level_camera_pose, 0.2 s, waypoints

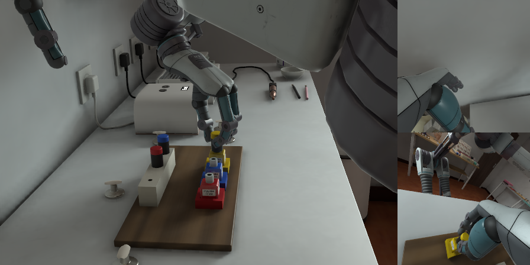R 18 321 831, 4 100 -2, 69 -4 -73, 12, tips 22 43 152, 34 75 154, 8 75 154. L -244 98 523, 0 100 0, 97 0 23, 119, tips 22 14 152, 30 -130 154, 6 -130 154. Camera 408, -2 35 93, 100 4 0
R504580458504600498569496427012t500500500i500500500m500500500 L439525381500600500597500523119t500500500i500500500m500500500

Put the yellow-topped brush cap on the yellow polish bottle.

R505581458502600496532495405000t500515495i498492497m500491496
